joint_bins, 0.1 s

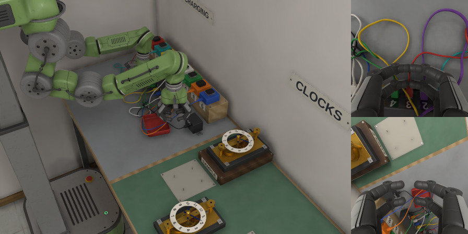R joints 25 -26 86 55 116 153 -65, 425 -360 983, 0 0 -100, -92 40 0, 17, tips 19 -16 131, 18 17 130, -18 16 131, -18 -16 131. L joints -14 2 44 49 141 127 59, 483 71 824, -15 -7 -99, 1 100 -7, 0, tips 19 5 129, 18 -4 129, -18 -8 131, -18 7 131. Torso joints 760. Base. Camera -88 -1292 1966, 36 64 -68, 87 -49 -1

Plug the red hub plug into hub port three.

128 128 128 128 128 128 128 35 128 128 128 128 128 128 128 128 128 128 128 128 128 129 128 127 128 128 128 0 128 128 128 128 128 128 128 128 128 128 128 128 128 128 128 128
